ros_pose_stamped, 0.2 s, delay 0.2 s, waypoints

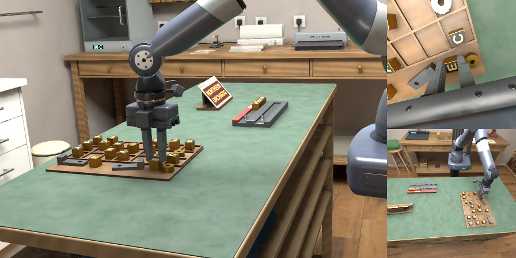R 579 202 896, 0 0 -100, -100 -2 0, 23. Base. Camera 13 1096 1243, 45 -86 -26, -89 -45 -6
pose: {position: {x: 0.5791, y: 0.2019, z: 0.8964}, orientation: {x: 0.713, y: -0.702, z: -0.001, w: 0.003}}
gripper: {position: 0.0230}
base: {forward: 0.0000, left: 0.0000, turn_left: 0.000}

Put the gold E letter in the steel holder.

pose: {position: {x: 0.5796, y: 0.1996, z: 0.9256}, orientation: {x: 0.709, y: -0.705, z: -0.001, w: 0.005}}
gripper: {position: 0.0000}
base: {forward: -0.0001, left: 0.0001, turn_left: 0.000}
